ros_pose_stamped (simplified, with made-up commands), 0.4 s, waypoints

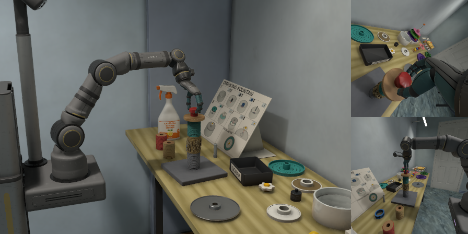R 554 -10 276, 0 1 -100, 29 -96 -1, 46, tips 12 10 105, 18 68 105, 3 68 106. Base. Camera -48 -1522 722, 31 91 -28, 94 -33 0
pose: {position: {x: 0.5536, y: -0.0098, z: 0.2760}, orientation: {x: -0.989, y: -0.145, z: -0.001, w: 0.003}}
gripper: {position: 0.0455}
thumb: {thumb_x: 0.0124, thumb_y: 0.0100, thumb_z: 0.1049}
index: {index_x: 0.0180, index_y: 0.0681, index_z: 0.1055}
middle: {middle_x: 0.0032, middle_y: 0.0683, middle_z: 0.1055}
base: {forward: 0.0000, left: 0.0000, turn_left: 0.000}

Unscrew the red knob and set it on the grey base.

pose: {position: {x: 0.5526, y: -0.0080, z: 0.2747}, orientation: {x: -0.999, y: -0.050, z: 0.000, w: 0.001}}
gripper: {position: 0.0458}
thumb: {thumb_x: 0.0124, thumb_y: 0.0093, thumb_z: 0.1049}
index: {index_x: 0.0179, index_y: 0.0685, index_z: 0.1051}
middle: {middle_x: 0.0032, middle_y: 0.0689, middle_z: 0.1055}
base: {forward: 0.0001, left: 0.0000, turn_left: 0.000}
